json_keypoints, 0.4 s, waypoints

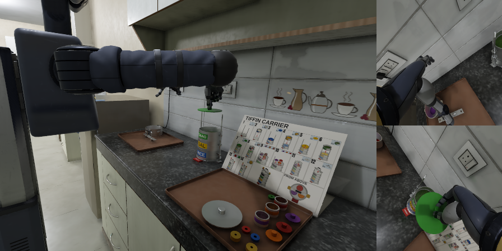R 636 -83 304, 0 0 -100, 89 46 0, 4, tips 15 33 124, 16 58 126, 7 45 63, -11 43 56, -22 42 51. L 630 281 318, 5 0 -100, -100 3 -5, 96, tips 15 36 106, 21 -129 107, 4 -131 108, -12 -130 105, -31 -124 85. Base. Camera -26 -742 426, 61 76 -23, 78 -62 4
{"right": {"points": [636.8, -83.6, 424.0, 625.5, -89.0, 304.0, 647.0, -78.0, 303.9], "thumb": [14.9, 32.5, 124.4], "index": [15.7, 58.2, 125.8], "middle": [6.8, 45.3, 62.8], "ring": [-10.5, 42.6, 55.9], "little": [-22.0, 41.8, 50.9]}, "left": {"points": [624.9, 280.7, 437.6, 572.6, 282.5, 315.1, 688.4, 279.3, 320.4], "thumb": [15.4, 36.5, 106.1], "index": [21.4, -129.5, 106.7], "middle": [3.8, -130.7, 108.0], "ring": [-12.3, -130.5, 104.6], "little": [-30.5, -123.8, 85.0]}, "base": [0.0, 0.0, 0.000]}

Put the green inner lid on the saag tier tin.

{"right": {"points": [700.1, -36.4, 435.6, 691.3, -38.3, 315.5, 710.9, -34.5, 315.7], "thumb": [19.0, 64.9, 109.7], "index": [21.8, 27.8, 110.7], "middle": [6.8, 45.4, 62.7], "ring": [-10.7, 42.8, 55.5], "little": [-21.6, 41.9, 51.1]}, "left": {"points": [625.0, 280.7, 437.8, 572.5, 282.4, 315.3, 688.4, 279.1, 320.6], "thumb": [15.0, 36.9, 105.7], "middle": [4.5, -130.7, 107.3], "ring": [-12.3, -130.5, 104.7], "little": [-31.2, -125.3, 83.6]}}
